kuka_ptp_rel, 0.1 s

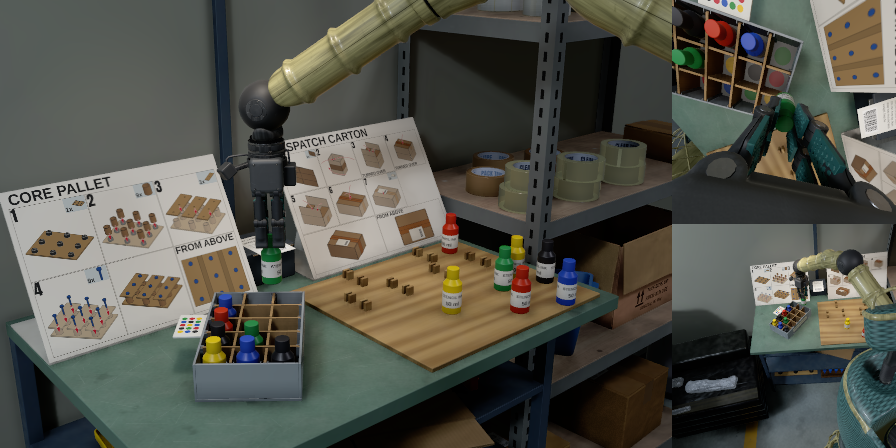R joints 120 1 6 65 -6 -57 -16, 951 -191 175, -2 0 -100, 36 -93 -1, 20. Torso joints 731. Base. Camera 368 1042 670, 33 -88 -33, -94 -35 0

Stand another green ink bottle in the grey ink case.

PTP_REL {A1 -2.44, A2 -1.07, A3 0.27, A4 -5.14, A5 0.25, A6 -2.67, A7 0.51}
GRIP(14.5)
